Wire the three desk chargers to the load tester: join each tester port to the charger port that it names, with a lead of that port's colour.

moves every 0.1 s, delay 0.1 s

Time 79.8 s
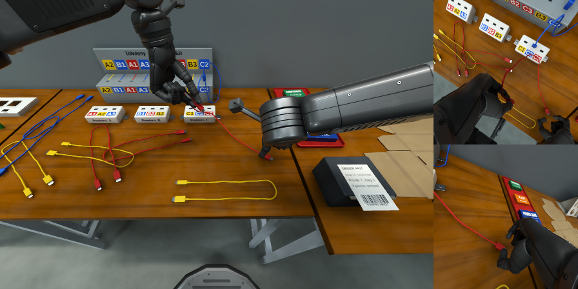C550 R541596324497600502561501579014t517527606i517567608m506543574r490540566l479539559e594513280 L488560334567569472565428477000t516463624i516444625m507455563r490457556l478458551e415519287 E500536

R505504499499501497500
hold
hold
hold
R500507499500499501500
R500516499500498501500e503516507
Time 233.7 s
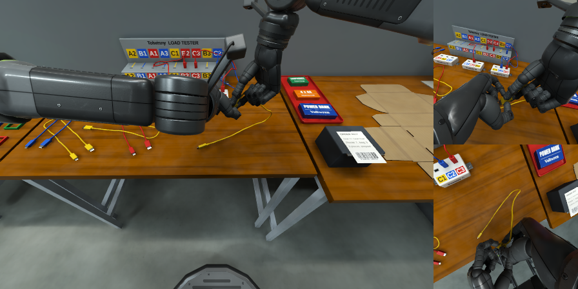C550 R514561334435569469563572529000t515537624i516555626m506544568r490540560l479540554e586514285 L513566333565570530542500409007t518469606i518439608m506455563r490457556l478458551e414527290 E500536

Rm500500497r500501498l500501498 Lt499506500i499494500m500500502r500501501l500501501
Lt499504500m500501506r500501502
Lm500502507r500502506l501502505
Rm500501498r500501499l500501499 Lm500501507r500501504l500501504
L499498498m500500505r500502506l500501503
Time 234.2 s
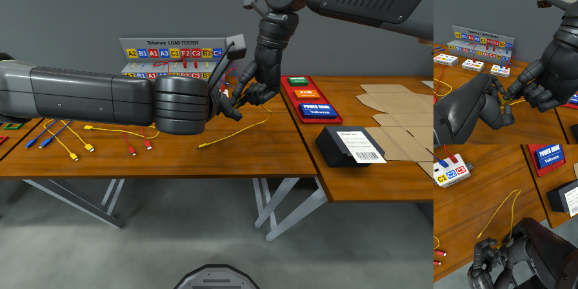C550 R514561334435569469563572529000t515537624i516555626m506544564r490541558l478541552e586514285 L513566333565570530542500409015t517475606i517432608m506457569r490459560l479460554e414527290 E500536

L495495496m500499504r500501505l501502503
Rr499501499 L489492494l501501503e490494493
L483493491
L481497490r500500501
L482502491l500500501
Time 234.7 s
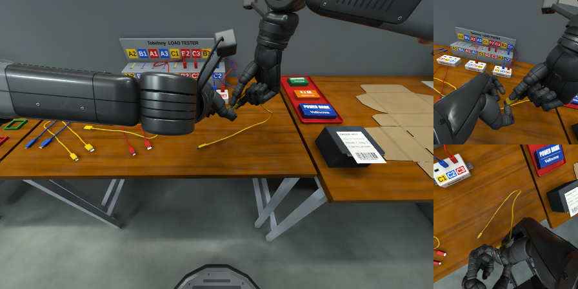C550 R514561334435569469563572529000t515537624i516555626m506545563r490542556l478542551e586514285 L508564331565570530542500409015t517475606i517432608m506456574r490460565l479461558e411526288 E500536

L486504493l500500501
L492503495
L497501497
hold
L500499499
hold
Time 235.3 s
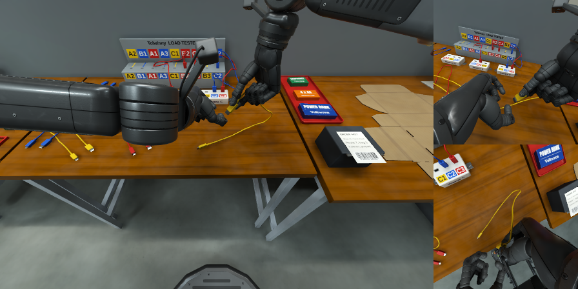C550 R514561334435569469563572529000t515537624i516555626m506545563r490542556l478542551e586514285 L503565329565570530542500409015t517475606i517432608m506456574r490460566l479461559e405527286 E500536

hold
R513497499 L497504500498500504500t500499500i500501500
R527495499e516500493 L494509501496499508500t500497499i501503498m500500499r500500499l500499500
R543492500e525500488 L492515502494499513500t500498500i500502500m500500501r499500500
R549491499e528502486 L491519503493499516500i500502500m500501500
R545493499e525504488 L489522504492499518500t500497499i500503499m500500498r500500498l500500499
R534494499e518504491 L488523504491499519500t500501500i500501500m499500500r501500500l500500501
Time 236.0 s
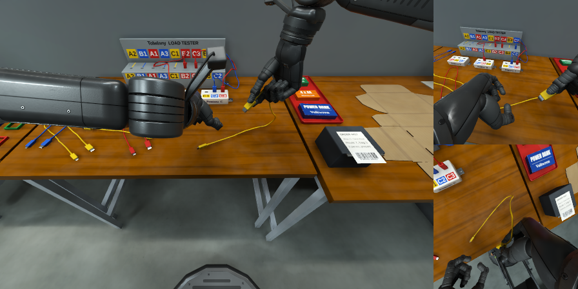C550 R528559334435569469563573529000t515537624i516555626m506545563r490542556l478542551e594514280 L500571330553581525543500410012t517473606i517434608m506457574r490460566l478461559e408525286 E500536

R518496499e509502495 L487524504491499519500t500500501i500499500m500500501r500500501
Re502500499 L487526504491499519500
L487527504491499518500
L488528504491499518500
L488530504491499518500e523503510
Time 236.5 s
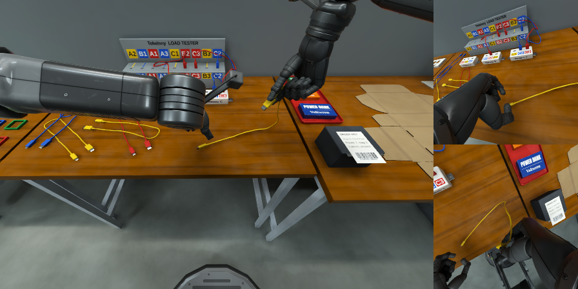C550 R537558334435569469563573529000t514537624i516555626m506545563r490542556l478542551e599515278 L493584332525596512544500410011t517472607i518434607m506457574r490460566l478461560e415524290 E500536

L489529504492499517500
L491523503494499513500
L494516501496499508500
L496509500498500505500
L498504499
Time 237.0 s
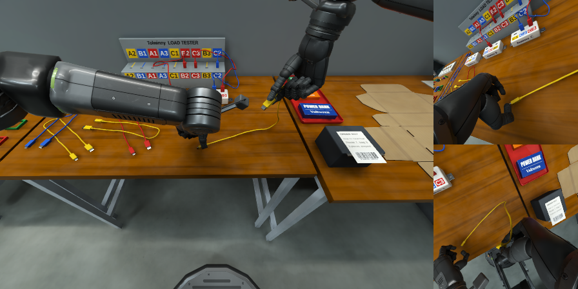C550 R537558334435569469563573529000t514537624i516555626m506545563r490542556l478542551e599515277 L488597333502600501546500411011t517472607i518434607m506457574r490460566l478461560e424526293 E500536

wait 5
L500498499
hold
hold
hold
L499508500
L499516500
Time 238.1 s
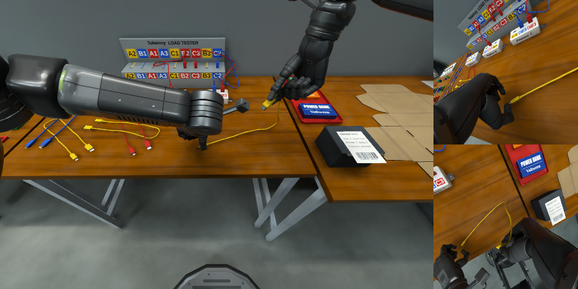C550 R537558334435569469563573529000t514537624i516555626m506545563r490542556l478542551e599515277 L487598333500600500545500411011t517472607i518434607m506457574r490460566l478461560e425526294 E500536

L499521500
L499518500
L498515499e501506502
L499512499
L499506499
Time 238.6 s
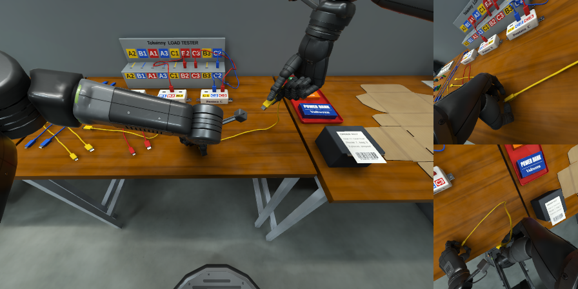C550 R537558334435569469563573529000t514537624i516555626m506545563r490542556l478542551e599515277 L487606334500600500545500411011t517472607i518434607m506457574r490460566l478461560e426531295 E500536

hold
hold
Lt500497500i500502501
Lt500495500i500504501
Li500505501
